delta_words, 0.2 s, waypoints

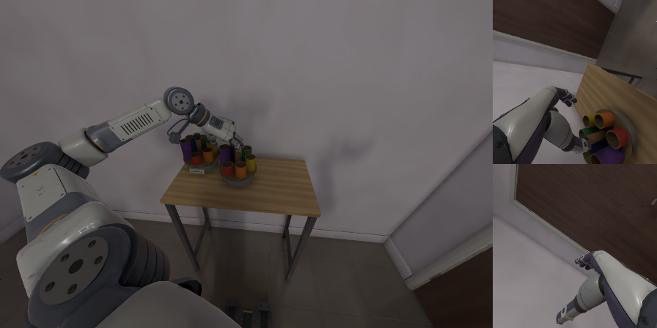R 502 174 123, 22 -11 97, 97 -5 -22, 96, tips 15 -12 123, 21 106 124, 4 106 125, -13 107 122, -28 104 102. L -71 310 525, 9 85 52, -96 -6 26, 79, tips 15 1 125, 23 -94 125, 6 -94 125, -10 -40 66, -21 -39 60. Head 41 37. Camera 586, 0 60 80, 100 0 0

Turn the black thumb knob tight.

done
